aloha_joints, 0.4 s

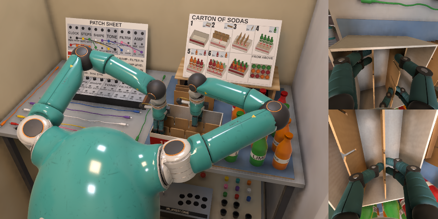R joints 113 86 -76 127 -86 82 -112, 450 -235 106, 17 0 -99, 98 -3 17, 0, tips 0 -7 145, 12 11 147, -12 11 146. L joints 137 28 -89 105 -87 77 105, 414 -98 103, 29 -1 -96, 96 -3 29, 49, tips 0 34 145, 12 -32 147, -12 -33 146. Torso joints 392. Base. Camera -503 -353 955, 75 20 -63, 25 -97 -2
[2.397, 0.485, -1.560, 1.836, -1.519, 1.349, 1.826, 0.39, 0.000, 0.034, 0.145, 0.012, -0.032, 0.147, -0.012, -0.033, 0.146, 1.969, 1.506, -1.329, 2.210, -1.495, 1.431, -1.951, 0.00, 0.000, -0.007, 0.145, 0.012, 0.011, 0.147, -0.012, 0.011, 0.146, 0.392, 0.000, 0.000, 0.000]

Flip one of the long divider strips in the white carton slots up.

[2.398, 0.485, -1.560, 1.836, -1.519, 1.349, 1.827, 0.39, 0.000, 0.034, 0.145, 0.012, -0.033, 0.146, -0.012, -0.033, 0.146, 1.978, 1.510, -1.321, 2.209, -1.479, 1.443, -1.955, 0.11, 0.000, -0.015, 0.145, 0.012, 0.017, 0.147, -0.012, 0.016, 0.146, 0.392, 0.000, 0.000, 0.000]
